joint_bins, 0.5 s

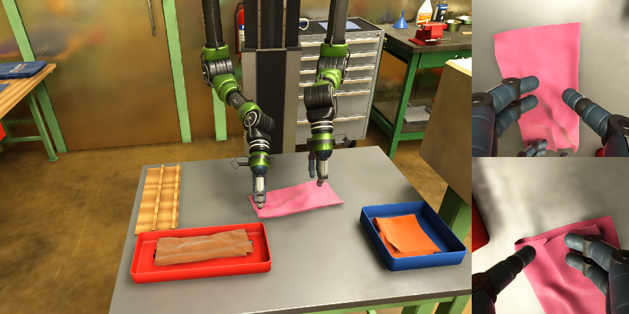R joints -25 -1 87 -40 -35 -132, 559 -65 878, 34 0 -94, -94 1 -34, 30, tips 0 -24 146, 12 23 146, -12 23 146. L joints -17 1 100 -15 -64 -156, 525 109 938, 0 0 -100, 100 8 0, 25, tips 0 21 146, 12 -20 147, -12 -20 147. Torso joints 762. Base. Camera 1372 -87 1560, -84 -5 -54, -3 100 -4

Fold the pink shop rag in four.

132 133 149 185 96 65 71 128 127 128 128 130 128 128 130 128 126 123 131 119 125 144 65 128 131 128 128 126 128 128 126 128 128 128 128 128
